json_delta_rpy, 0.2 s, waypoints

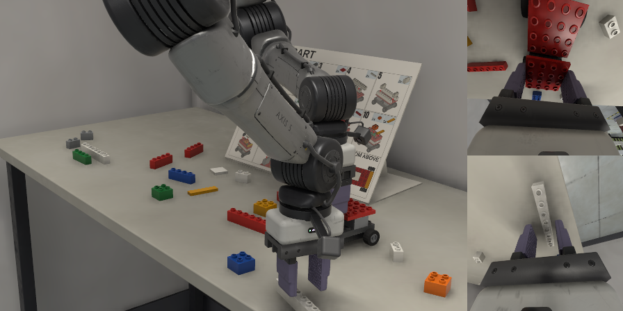R 307 -280 45, 0 0 -100, -82 -57 0, 36. L 311 -66 84, 0 0 -100, 71 -70 -1, 63. Base. Camera 404 -1137 488, -21 93 -29, 97 22 0

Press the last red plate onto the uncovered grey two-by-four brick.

{"right": {"position": {"x": -0.2, "y": 0.0, "z": 0.0}}, "left": {"position": {"x": -0.5, "y": 0.3, "z": 0.0}, "grip": 0.57}, "base": {"forward": 0.2, "left": -0.1, "turn_left": 0.0}}
